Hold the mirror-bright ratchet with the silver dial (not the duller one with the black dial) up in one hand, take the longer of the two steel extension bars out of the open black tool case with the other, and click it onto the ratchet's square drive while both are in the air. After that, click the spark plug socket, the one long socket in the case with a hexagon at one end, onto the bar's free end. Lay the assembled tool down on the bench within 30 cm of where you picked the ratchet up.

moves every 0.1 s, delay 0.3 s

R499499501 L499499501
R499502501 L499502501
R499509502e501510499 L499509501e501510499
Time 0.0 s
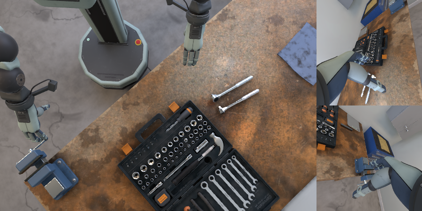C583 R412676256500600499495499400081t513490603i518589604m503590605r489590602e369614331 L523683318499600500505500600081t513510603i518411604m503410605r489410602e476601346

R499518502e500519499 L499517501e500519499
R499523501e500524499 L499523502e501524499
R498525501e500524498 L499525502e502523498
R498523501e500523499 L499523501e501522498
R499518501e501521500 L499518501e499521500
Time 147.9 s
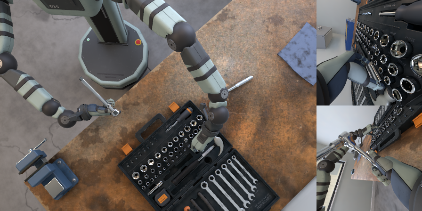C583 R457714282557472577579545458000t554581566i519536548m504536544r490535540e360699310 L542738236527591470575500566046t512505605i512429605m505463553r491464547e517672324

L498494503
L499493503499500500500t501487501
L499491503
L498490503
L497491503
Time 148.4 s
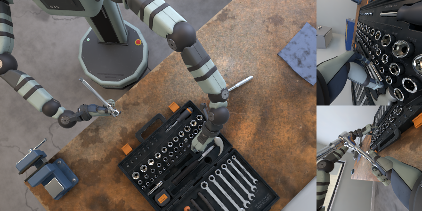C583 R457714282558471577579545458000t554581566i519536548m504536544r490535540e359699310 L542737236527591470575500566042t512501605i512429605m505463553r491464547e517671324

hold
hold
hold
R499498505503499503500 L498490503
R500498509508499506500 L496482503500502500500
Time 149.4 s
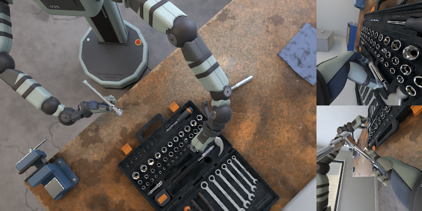C583 R458714287559464572573562471000t554581566i519536548m504536544r490535540e357698309 L538726238524592468581499558042t513501605i512430605m505463553r491464547e516664326

R501499526527496521500 L450497517504529499500
R500500526526497522500 L450497517504529499500
R499500526525497524500 L450498517504530499500
R497501526524497525500 L449499517504530499500
R497501526524498525500 L450499517504529499500
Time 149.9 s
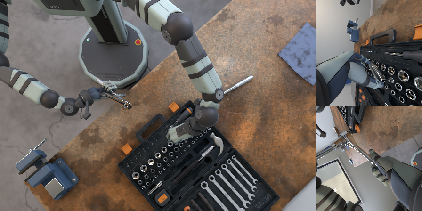C583 R459714299570455555545588515000t554581566i519536548m504536544r490535540e354696309 L513724246508594466599495511042t513501605i512430605m505463553r491464547e512658323

R496502526523499525500 L450500517504529500500
R494503525522500526500 L451500517504528500500
R492503524522500527500 L452501516504528499500
R491503524521501527500 L452502516504528499500
R490503523520502527500 L453503516504527499500t499487501
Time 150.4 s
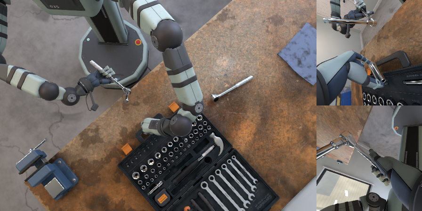C583 R459716310586468541507585552000t553581566i519536548m504536544r490535540e353694309 L490724253493596472593495463042t513501605i512430605m505463553r491464547e505658319

R489503521520502528500 L454504516503526499500
R488503518519503529500 L457509514503524499500
R487502516518505530500 L463516513503521500500
R485501512515506530500 L477522509502514500500
R484500508512507530500 L490526505501506500500
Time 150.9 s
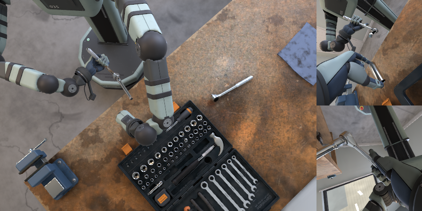C583 R454719320595501530474552581000t553581566i519536548m504536544r490535540e352694309 L466726260484597484564498423043t512501605i512430605m505463553r491464547e494661311

R485498503508508528500 L497523502
R487497500503508525500 L499517502
R490496498500506518500 L499509502
R493497499499504512500
R495498500499502506500
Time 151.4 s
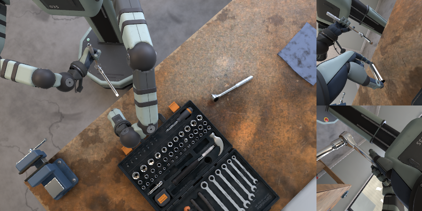C583 R446721324587543522469515594000t554581566i519536548m504536544r490535540e352691308 L458738263481598490550500413043t512501605i512430605m505463553r491464547e487669307

Re503501500
hold
R499499502500500501500
hold
hold
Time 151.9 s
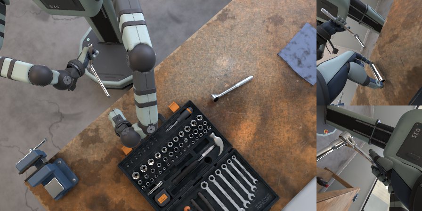C583 R444721323581556518472511595000t554581566i519536549m504536544r490535540e353687308 L458740263482598490550500414043t512501605i512430605m505463553r491464547e486670306

R499499501
hold
L500499502
hold
L500499502
Lt501486501
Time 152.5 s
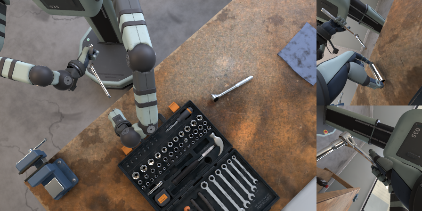C583 R444721323581556518472510595000t554581566i519536549m504536544r490535540e354687308 L458740263482598490550500414043t512501605i512430605m505463553r491464547e486670306

hold
L499499503
L499500503
L499501502
L499502502
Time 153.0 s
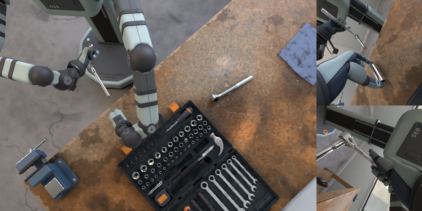C583 R444721323581556518472510595000t554581566i519536549m504536544r490535540e354687308 L459740263482598490550500414043t512501605i512430605m505463553r491464547e486671306

L499502503
L499502503
L499502503
L499503502
L499499502
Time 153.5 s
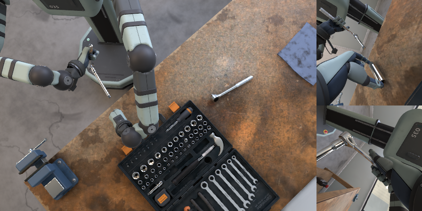C583 R444721323581556518472510595000t554581566i519536549m504536544r490535540e354687308 L459741263481598489550500414043t512501605i512430605m505463553r491464547e486671306

hold
hold
hold
hold
hold
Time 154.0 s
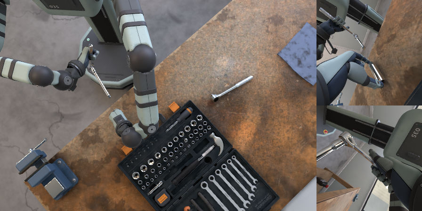C583 R444721322581556518472510595000t554581566i519536549m504536544r490535540e354687308 L459742262481598490550500414042t512501605i512430605m505463553r491464547e486672306

Lt501489501i501512499
Lt500496501i500504500
Lt500501500i500499500
hold
Li500499500
Lt500501500i500499500
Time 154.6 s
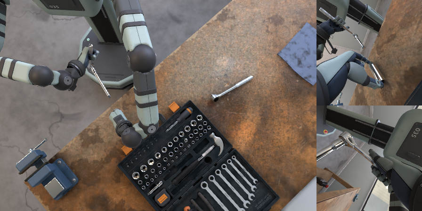C583 R444721323581556518472510595000t554581566i519536549m504536544r490535540e354687308 L459742263481598490550500414044t512502605i512429605m505463553r491464547e486672306

Lt500502500i500497500
Lt500506499i500492500m500501502r500501502
Li500490500m500500505r500502505
Li500492500m500501506r500502506
Lt501501500m500500505r500501505
Lt501499500m500500504r500500504
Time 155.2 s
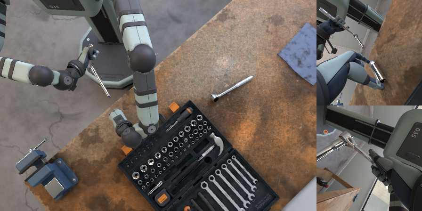C583 R444721323581556518472510595000t554581566i519536549m504536544r490535540e354687308 L459742263482598490550500414052t512507604i512422606m505463554r491464548e486671306

Lm500500503
Lt500497501r500500502
Lt500497501
L498498503
L498492503
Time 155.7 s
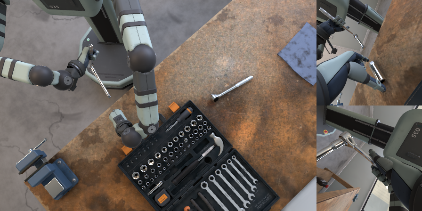C583 R444721323581556518472510595000t554581566i519536549m504536544r490535540e354687308 L459742263482598490550500414056t513508604i512416605m505464561r491466555e486671306

L499485502
L499482502500496501500
L499482503500490502500
L499489504500481504500
L498496504500473506500
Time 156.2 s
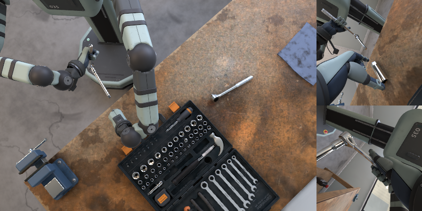C583 R444721323581556518472510595000t554581566i519536549m504536544r490535540e354687308 L459738262481598489551500414053t513506605i512416605m505464562r492466556e487668307

L497501505501469508500
L497501505501468508500
R500499497 L499501504500466508500
R501500493498500500500 L499500504500466508500
R502501490 L499500504500467508500
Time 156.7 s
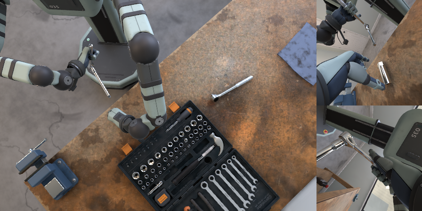C583 R444721323581556518472510595000t554581566i519536549m504536544r490535540e354687308 L458735263479596483578506438053t513506605i512416605m505464562r492466556e489658310

R503502489498501500500 L498500504501467508500
R503502489498501500500 L498500504501467508500
R503501489498501499500 L498499504500467507500
R502501488498501500500 L498499504500470506500
R502501489498500500500 L498499503500475506500
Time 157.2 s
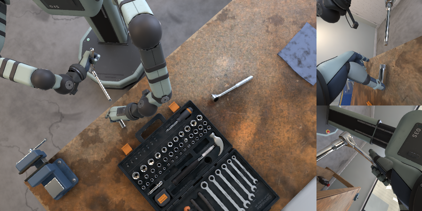C583 R446722318581556517472512595000t554581566i519536549m504536544r490535540e357685308 L458735265480593470598521501053t513506605i512416605m505464562r492466556e491644319

R503502490498500500500 L498499502500482504500
R503501491498501500500 L499499502500488503500
R501500495 L498498502500494501500
L498499502500498500500
R498498502499500500500
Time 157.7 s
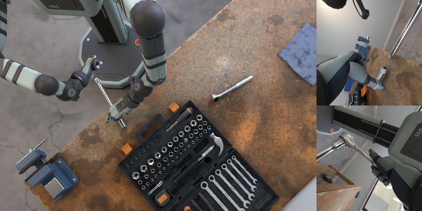C583 R448724311582555515473514595000t554581566i519536549m504536544r490535540e361682308 L457735265487592463585530544053t513506605i512416605m505464562r492466556e492639322

hold
hold
L500499501
hold
hold
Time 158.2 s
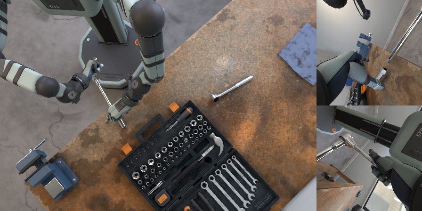C583 R448724310583555514474515595000t554581566i519536549m504536544r490535540e361682308 L457735265487592462583531547053t513506605i512416605m505464562r492466556e492639322

R499499502
L499499500
hold
R499499501
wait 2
Li501499500m500500501
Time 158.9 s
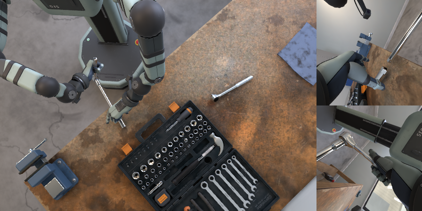C583 R448724310582555514474515595000t554581566i519536549m504536544r490535540e361682308 L457735265487592462583531547053t513506605i512416605m505464562r492466556e492639322

Lt500501500i502498500m500499508r500501503
Lt500503499i503497499m499493525r500501518
Lt500504499i504496499m498469539r498481541
Lt500504499i504495499m498451533r497451542
Lm499456517r498449526
Li501497499m500474503
Lm500490500r501483499
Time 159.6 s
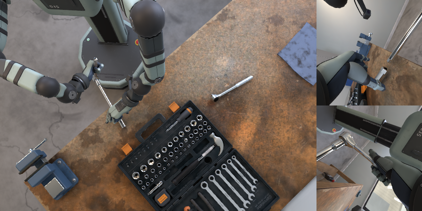C583 R448724310583555514474515595000t554581566i519536549m504536544r490535540e361682308 L457735265487592462583531547065t513509604i516415605m504447597r490460588e492639322

Lr500491499
R499498501500500500500 Lr500495499
R499498499501499498500
R499498496502499497500
R498497494502500496500
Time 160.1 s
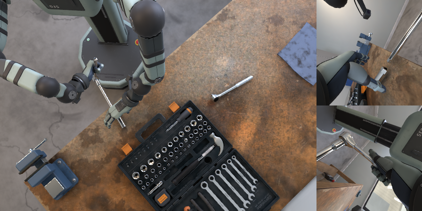C583 R448724310583555514474515595000t554581566i519536549m504536544r490535540e361682308 L457735265487592462583531547081t513510603i518411604m503411606r489411602e492639322

R498497495502500496500
R498497495502500496500
R499498495502500496500
R499498496502500497500
R499498497501500498500
